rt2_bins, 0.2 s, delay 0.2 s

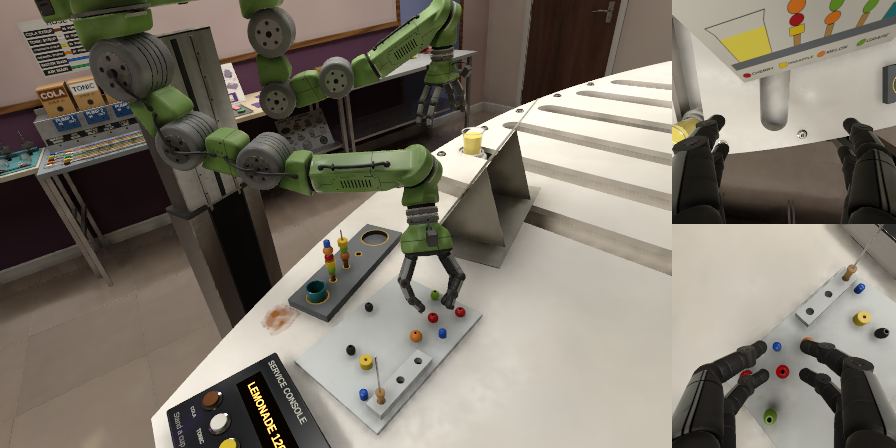R 661 -106 70, 32 -44 -84, -80 -60 1, 36, tips 19 -26 147, 18 26 146, -18 26 146, -18 -26 147. L 448 442 241, 0 0 -100, -28 -96 0, 126, tips 18 74 147, 18 -74 147, -18 -74 147, -18 74 147. Base. Camera 881 -604 595, -55 65 -52, 80 58 -14

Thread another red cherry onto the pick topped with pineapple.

0 128 128 128 128 128 128 182 128 128 128 128 128 128 128 128 128 128 128 128 128 128 128 128 128 128 0 128 128 128 128 128 128 128 128 128 128 128 128 128 128 128
